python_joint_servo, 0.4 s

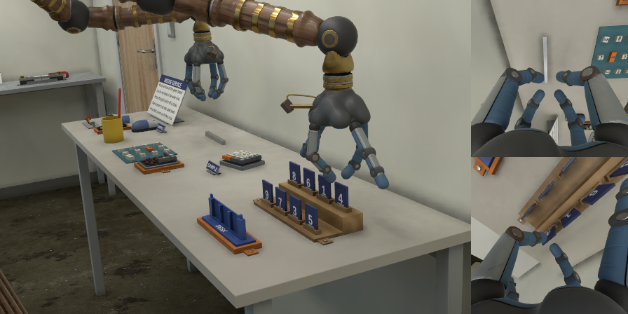R joints -19 71 95 57 103 75 126, 824 -373 118, -1 -1 -100, 97 23 -1, 15, tips 0 -21 176, 145 0 158, 0 14 175, -145 0 158. L joints 69 61 -84 84 61 -92 69, 679 534 161, 0 0 -100, -56 -83 0, 41, tips 0 32 178, 28 0 177, 0 -29 177, -28 0 177. Torso joints 488. Camera 398 -1579 514, 16 95 -26, 98 -19 -7
right.servo_j([-0.328, 1.239, 1.661, 0.995, 1.800, 1.316, 2.195])
right.gripper.move(0.015)
right.move_thumb(0.000, -0.021, 0.176)
right.move_index(0.145, 0.000, 0.158)
right.move_middle(0.000, 0.014, 0.175)
right.move_ring(-0.145, 0.000, 0.158)
left.servo_j([1.197, 1.071, -1.474, 1.465, 1.063, -1.600, 1.209])
left.gripper.move(0.041)
left.move_thumb(0.000, 0.032, 0.178)
left.move_index(0.028, 0.000, 0.177)
left.move_middle(0.000, -0.029, 0.177)
left.move_ring(-0.028, 0.000, 0.177)
torso.move(0.488)

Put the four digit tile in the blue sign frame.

right.servo_j([-0.314, 1.219, 1.671, 0.959, 1.810, 1.287, 2.206])
right.gripper.move(0.009)
right.move_thumb(0.000, -0.016, 0.175)
right.move_index(0.144, 0.000, 0.159)
right.move_middle(0.000, 0.008, 0.172)
right.move_ring(-0.144, 0.000, 0.159)
left.gripper.move(0.048)
left.move_thumb(0.000, 0.034, 0.179)
left.move_index(0.034, 0.000, 0.179)
left.move_middle(0.000, -0.034, 0.179)
left.move_ring(-0.034, 0.000, 0.179)
